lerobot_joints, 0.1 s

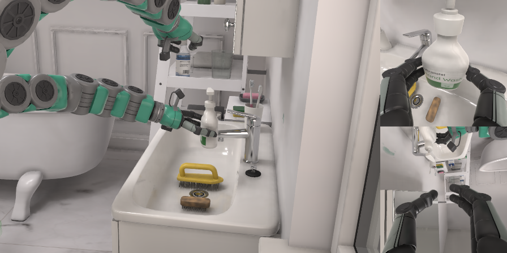R joints -6 4 11 22 -8 7 -106, 789 -223 399, 86 15 -49, -18 98 -1, 22, tips 0 -20 145, 12 19 147, -12 19 147. L joints -53 23 24 7 59 14 3, 903 -251 145, 58 -74 -34, -79 -61 0, 70, tips 0 46 145, 12 -41 146, -12 -42 146. Camera -226 -742 578, 85 41 -33, 45 -89 3
{"right_j1.pos": -6.1, "right_j2.pos": 4.3, "right_j3.pos": 10.9, "right_j4.pos": 21.5, "right_j5.pos": -8.0, "right_j6.pos": 6.9, "right_j7.pos": -105.7, "right_grip.pos": 17, "right_thumb_x.pos": 0.0, "right_thumb_y.pos": -20.0, "right_thumb_z.pos": 145.4, "right_index_x.pos": 11.5, "right_index_y.pos": 19.1, "right_index_z.pos": 146.6, "right_middle_x.pos": -11.5, "right_middle_y.pos": 18.7, "right_middle_z.pos": 146.5, "left_j1.pos": -53.3, "left_j2.pos": 23.4, "left_j3.pos": 24.2, "left_j4.pos": 6.6, "left_j5.pos": 59.3, "left_j6.pos": 13.7, "left_j7.pos": 3.4, "left_grip.pos": 56, "left_thumb_x.pos": 0.0, "left_thumb_y.pos": 45.9, "left_thumb_z.pos": 145.3, "left_index_x.pos": 11.5, "left_index_y.pos": -41.3, "left_index_z.pos": 146.4, "left_middle_x.pos": -11.5, "left_middle_y.pos": -42.0, "left_middle_z.pos": 146.4}

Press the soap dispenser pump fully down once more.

{"right_j1.pos": -4.7, "right_j2.pos": 3.1, "right_j3.pos": 11.4, "right_j4.pos": 22.3, "right_j5.pos": -8.9, "right_j6.pos": 7.4, "right_j7.pos": -106.1, "right_grip.pos": 18, "right_thumb_x.pos": 0.0, "right_thumb_y.pos": -20.0, "right_thumb_z.pos": 145.4, "right_index_x.pos": 11.5, "right_index_y.pos": 19.2, "right_index_z.pos": 146.5, "right_middle_x.pos": -11.5, "right_middle_y.pos": 18.5, "right_middle_z.pos": 146.5, "left_j1.pos": -53.5, "left_j2.pos": 24.5, "left_j3.pos": 22.2, "left_j4.pos": 5.9, "left_j5.pos": 61.6, "left_j6.pos": 14.0, "left_j7.pos": 4.5, "left_grip.pos": 44, "left_thumb_x.pos": 0.0, "left_thumb_y.pos": 18.1, "left_thumb_z.pos": 140.4, "left_index_x.pos": 11.5, "left_index_y.pos": -18.6, "left_index_z.pos": 142.6, "left_middle_x.pos": -11.5, "left_middle_y.pos": -20.3, "left_middle_z.pos": 143.4}
